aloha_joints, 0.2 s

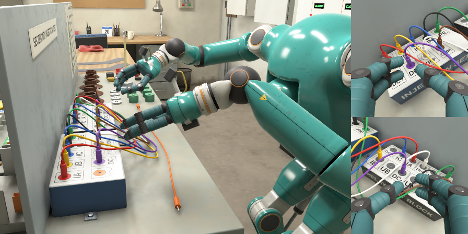R joints 59 72 -24 127 39 -57 118, 603 -192 926, 82 33 -47, 49 -82 29, 17, tips 0 -17 146, 12 17 146, -12 16 147. L joints 55 62 -12 127 37 -64 108, 612 207 944, 86 -29 -42, -44 -84 -33, 16, tips 0 17 146, 12 -16 147, -12 -16 147. Torso joints 365. Base. Camera 667 805 1189, -22 -91 -34, -97 23 1
[0.953, 1.086, -0.211, 2.208, 0.646, -1.117, 1.883, 0.13, 0.000, 0.017, 0.146, 0.012, -0.016, 0.147, -0.012, -0.016, 0.147, 1.034, 1.254, -0.410, 2.218, 0.686, -0.991, 2.058, 0.13, 0.000, -0.017, 0.146, 0.012, 0.017, 0.146, -0.012, 0.016, 0.147, 0.365, 0.000, 0.000, 0.000]

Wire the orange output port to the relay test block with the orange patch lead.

[1.031, 1.256, -0.212, 2.141, 1.043, -1.165, 1.650, 0.13, 0.000, 0.017, 0.146, 0.012, -0.017, 0.147, -0.012, -0.016, 0.147, 1.106, 1.448, -0.441, 2.129, 1.132, -0.942, 1.724, 0.13, 0.000, -0.017, 0.146, 0.012, 0.017, 0.147, -0.012, 0.016, 0.147, 0.365, 0.000, 0.000, 0.000]
